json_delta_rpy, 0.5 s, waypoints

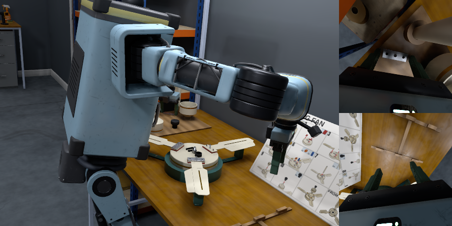R 381 -379 205, 0 0 -100, -76 -65 0, 74. L 407 593 23, 13 12 -98, 70 -71 1, 76. Base. Camera -259 -1112 668, 34 88 -34, 94 -34 6

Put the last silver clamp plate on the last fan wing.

{"right": {"position": {"x": -0.1, "y": 0.0, "z": 0.1}}, "left": {"position": {"x": -0.4, "y": 0.3, "z": -0.4}, "grip": 0.46}, "base": {"forward": -0.2, "left": -0.1, "turn_left": 0.0}}
